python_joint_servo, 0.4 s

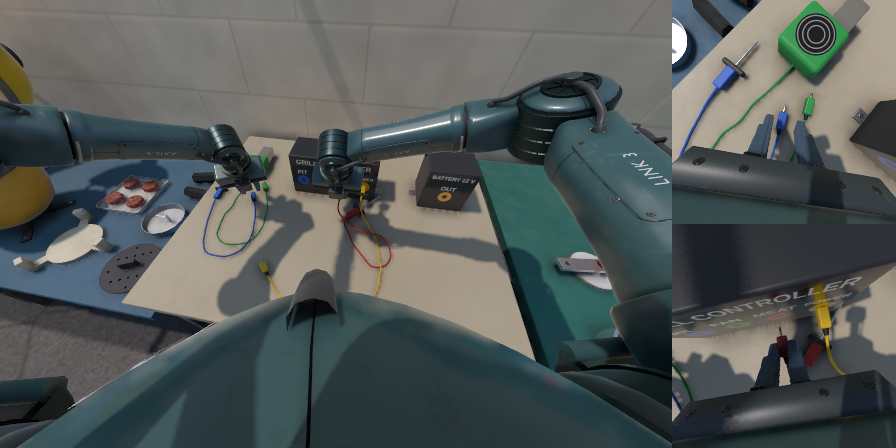R joints 93 16 -110 89 -113 71 -85, 542 -49 62, 41 -9 -91, -24 -97 -1, 13. L joints 99 31 -124 85 -106 54 -101, 598 204 48, 41 10 -91, 25 -97 1, 30. Torso joints 417. Base. Head -4 52. Camera 104 -6 488, 62 -5 -79, -7 -100 0
right.servo_j([1.619, 0.271, -1.924, 1.557, -1.977, 1.232, -1.476])
right.gripper.move(0.013)
left.servo_j([1.724, 0.533, -2.156, 1.478, -1.852, 0.937, -1.767])
left.gripper.move(0.030)
torso.move(0.417)
base.move(0.000, 0.000, 0.000)
head.move(-0.074, 0.904)

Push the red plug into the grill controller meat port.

right.servo_j([1.617, 0.269, -1.923, 1.542, -1.974, 1.232, -1.479])
right.gripper.move(0.000)
